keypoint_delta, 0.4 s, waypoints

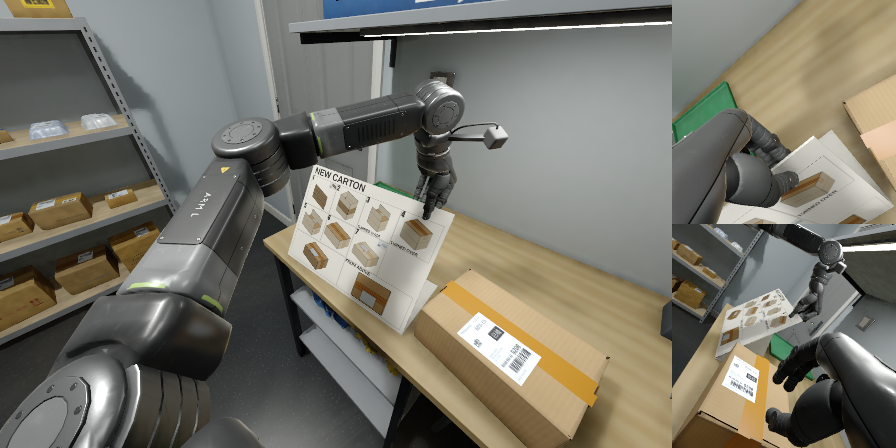R 383 332 96, -28 86 42, -48 -50 72, 25, tips 15 27 124, 23 67 125, 6 67 125, -10 40 66, -22 39 60. L 192 315 458, -25 94 -23, -69 -34 -64, 0, tips 16 -40 124, 22 -52 126, 5 -52 125, -12 -51 122, -27 -53 109. Base. Head 39 34. Camera 566, -2 59 81, 100 3 0

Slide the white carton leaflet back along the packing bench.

R499446500518518476485483525t500480500i500519500m500519500r500500500l500501500 L496462496528514527536508534t500503500i501497500m500496500r500498500l500496500 B500500500 E499500
